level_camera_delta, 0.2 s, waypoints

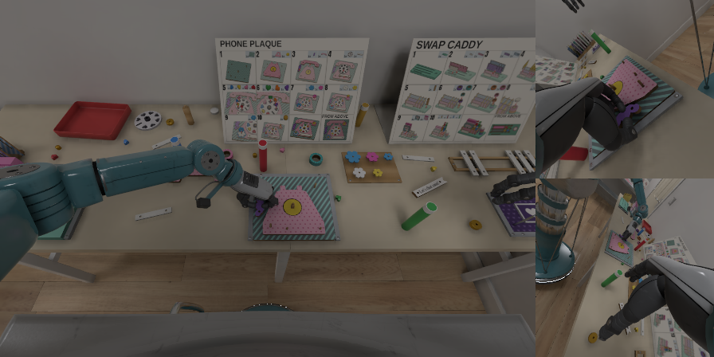R 490 399 195, 0 100 0, -94 0 34, 96, tips 15 -12 123, 21 106 124, 4 106 125. L -23 595 291, 4 100 -3, -100 4 3, 5, tips 18 -32 106, 18 -60 108, 6 -45 63. Base. Head 0 57. Camera 1389, 0 84 54, 100 0 0

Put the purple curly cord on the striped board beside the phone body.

R500500500 L500504500500500500495t500495498i501509495m500500500
